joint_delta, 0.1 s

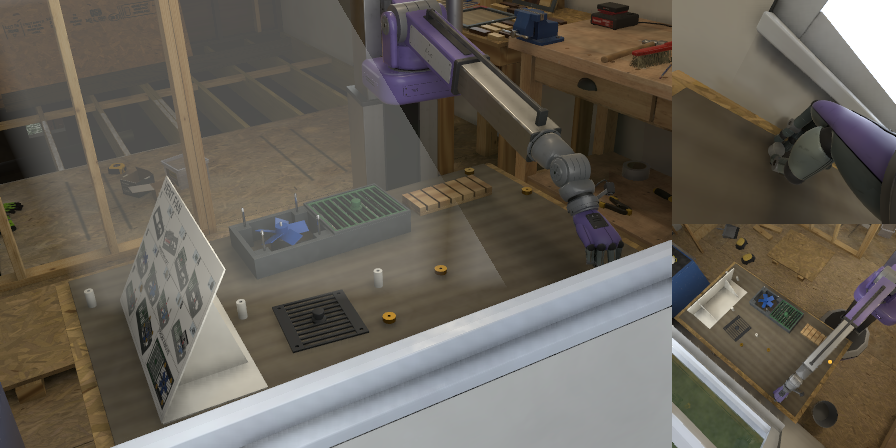R joints -4 78 322 -5 -32 7, 976 66 26, 16 0 -99, 99 0 16, 14, tips 15 30 121, 24 60 122, 6 57 123, -8 29 72, -16 31 62. Torso joints 691. Base. Camera 2057 -758 870, -85 20 -48, 27 96 -7

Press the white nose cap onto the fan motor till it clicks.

R500503499500498500487t501516494i499492498m499490495r500499496l500500497
